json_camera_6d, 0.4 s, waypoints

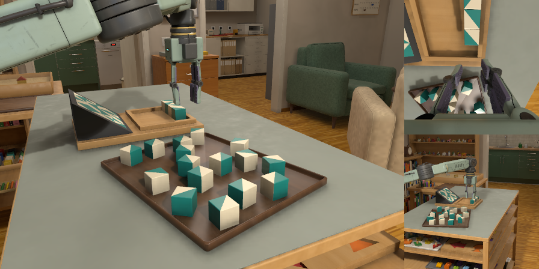R -42 -99 826, 2 94 33, 91 -16 39, 40. Base. Camera 272, -2 -94 -33
{"arm": {"position": [-0.042, -0.099, 0.826], "rotation": [-0.424, -0.289, 0.859, 0.905, -0.161, 0.393], "gripper": 0.040}, "base": [0.000, 0.000, 0.000]}

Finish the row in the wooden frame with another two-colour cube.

{"arm": {"position": [0.026, -0.052, 0.682], "rotation": [-0.455, -0.280, 0.845, 0.890, -0.166, 0.424], "gripper": 0.040}, "base": [0.000, 0.000, 0.000]}
